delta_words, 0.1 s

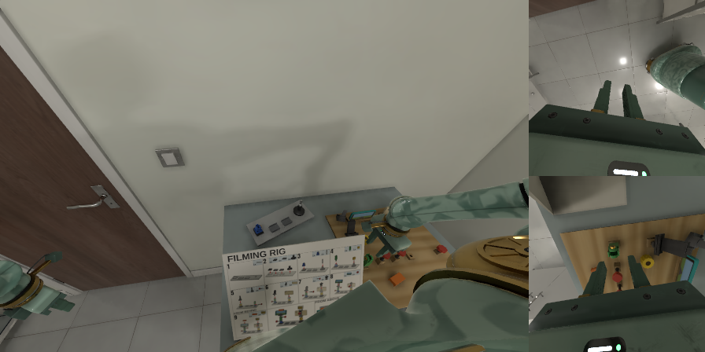R 391 603 296, -1 100 -1, -25 0 97, 39. L -589 628 133, 0 100 1, 96 0 -27, 22. Base. Camera 1607, 0 67 75, 100 0 0

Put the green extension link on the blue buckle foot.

R right 5 down 29 near 11 cw 5 L right 0 B500500500
